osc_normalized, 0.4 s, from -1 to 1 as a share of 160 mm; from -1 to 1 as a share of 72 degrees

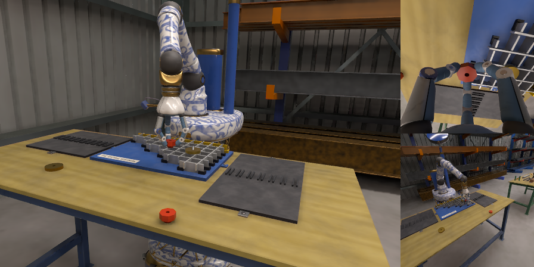R 522 123 967, 2 0 -100, -94 35 -2, 32, tips 0 -24 147, 21 12 146, -21 12 147. Base. Camera 1304 543 1207, -90 -36 -23, -38 93 3

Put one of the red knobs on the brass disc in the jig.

[-0.590, 0.116, 0.026, -0.004, 0.004, 0.368, 0.75, 0.000, 0.000, 0.000, 0.000, 0.000, 0.000, 0.000, 0.000, 0.000, 0.000, 0.000, 0.000]
